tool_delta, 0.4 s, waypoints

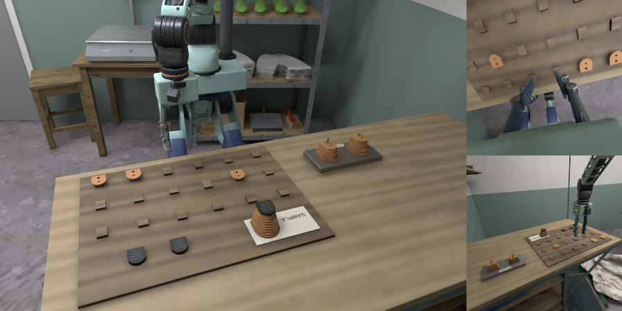R -128 475 766, 1 100 0, -94 0 -33, 55. Base. Camera 1407, 1 56 83, 100 -2 0

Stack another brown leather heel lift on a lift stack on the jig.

R487616520499500500500
